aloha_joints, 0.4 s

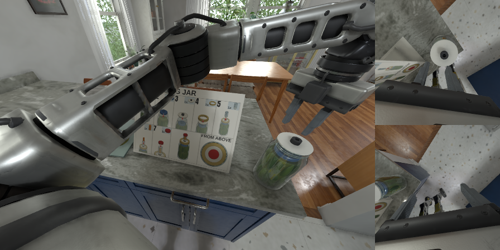R joints 146 74 -120 118 106 -100 62, 357 -337 283, 14 -5 -99, -34 -94 0, 110. L joints 105 -4 -85 61 -79 100 -147, 468 -70 256, 1 0 -100, -55 -83 -1, 40. Torso joints 468. Base. Head 31 40. Camera 113 43 461, 65 40 -64, 52 -86 0
[1.832, -0.070, -1.489, 1.059, -1.382, 1.750, -2.571, 0.36, 2.555, 1.285, -2.102, 2.063, 1.859, -1.754, 1.079, 1.00, 0.468, 0.000, 0.000, 0.000, 0.544, 0.700]

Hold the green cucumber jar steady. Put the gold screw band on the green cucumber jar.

[1.878, 0.270, -1.471, 1.505, -1.286, 1.770, -2.296, 0.51, 2.395, 1.400, -2.181, 2.260, 1.468, -1.380, 0.901, 1.00, 0.468, 0.000, 0.000, 0.000, 0.544, 0.698]
